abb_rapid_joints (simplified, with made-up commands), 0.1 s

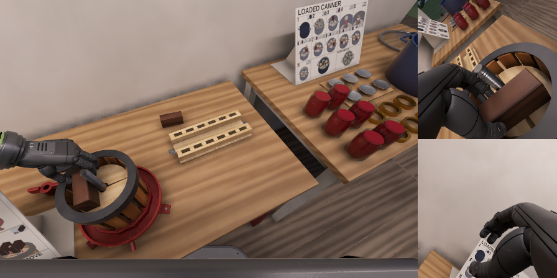R joints 150 107 -114 115 106 -54 -13, 443 -406 421, 56 26 -78, 71 33 62, 33, tips 12 16 104, 20 62 105, 5 62 105, -8 33 55, -18 33 50. L joints 130 111 -122 139 107 -74 -33, 294 287 206, -4 -2 -100, -44 90 0, 35, tips 13 -15 105, 20 -63 106, 5 -63 106, -9 -34 55, -18 -33 49. Torso joints 685. Base. Head 0 54. Camera 124 0 585, 58 0 -81, 0 -100 0
T_ROB_R: MoveAbsJ [149.8,107.2,-113.8,114.8,106.4,-53.5,-13.4], v10, fine, tool0;
T_ROB_R: g_MoveTo 33.3;
T_ROB_R: Set_thumb [12.4,16.1,104.4];
T_ROB_R: Set_index [20.2,61.8,105.3];
T_ROB_R: Set_middle [5.1,62.2,105.3];
T_ROB_R: Set_ring [-7.9,33.4,55.5];
T_ROB_R: Set_little [-17.6,32.5,49.9];
T_ROB_L: MoveAbsJ [129.9,111.4,-122.4,139.1,106.9,-73.8,-32.5], v10, fine, tool0;
T_ROB_L: g_MoveTo 34.8;
T_ROB_L: Set_thumb [13.1,-15.5,104.8];
T_ROB_L: Set_index [19.5,-62.7,105.7];
T_ROB_L: Set_middle [5.4,-63.1,105.8];
T_ROB_L: Set_ring [-8.6,-33.9,55.4];
T_ROB_L: Set_little [-18.2,-33.0,49.4];
Set_torso [684.5];
Set_base [0.0,0.0,0.0];
Set_head [-0.1,54.5];

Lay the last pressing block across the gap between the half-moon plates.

T_ROB_R: g_MoveTo 33.8;
T_ROB_R: Set_thumb [12.5,16.1,104.5];
T_ROB_R: Set_ring [-7.9,33.4,55.6];
T_ROB_R: Set_little [-17.4,32.5,49.9];
T_ROB_L: MoveAbsJ [129.7,109.4,-117.4,138.6,110.7,-75.6,-30.5], v200, fine, tool0;
T_ROB_L: g_MoveTo 40.6;
T_ROB_L: Set_thumb [13.1,-11.5,104.9];
T_ROB_L: Set_index [19.5,-66.7,105.7];
T_ROB_L: Set_middle [5.4,-67.1,105.8];
T_ROB_L: Set_ring [-8.7,-33.7,55.6];
T_ROB_L: Set_little [-17.7,-33.1,48.8];
Set_base [0.0,-0.1,0.0];
